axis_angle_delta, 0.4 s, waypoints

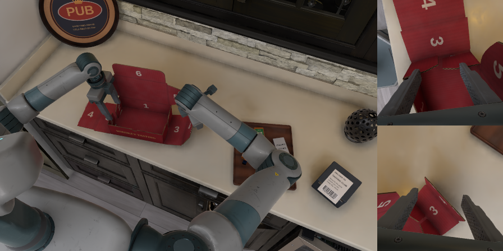R 651 -120 142, 36 2 -93, -73 -62 -29, 83. L 633 226 84, 0 -12 -99, 100 -1 0, 74. Base. Camera 14 -276 1151, 50 14 -85, 26 -96 -1

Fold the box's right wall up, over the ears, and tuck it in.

right position: 1.1 -3.9 -7.0; rotation: 0.35 0.06 -0.93 22.3
left position: -0.1 -0.1 -0.8; rotation: 0.86 0.37 -0.36 0.5; gripper: 7.5
base: 0.0 0.0 0.0
